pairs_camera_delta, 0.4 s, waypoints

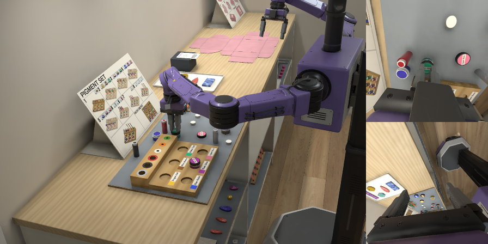R 428 -417 2002, -15 97 18, 84 22 -49, 94. L -31 21 1654, 6 87 49, 93 13 -34, 16. Base. Camera 885, -6 -87 -49

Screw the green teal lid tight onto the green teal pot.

R: position x=+0 y=+0 z=+0 | L: position x=+0 y=+9 z=+5 rotation rx=-0.5 ry=-7.5 rz=-4.2 | base forward=+0 left=+0 turn_left=+0.0
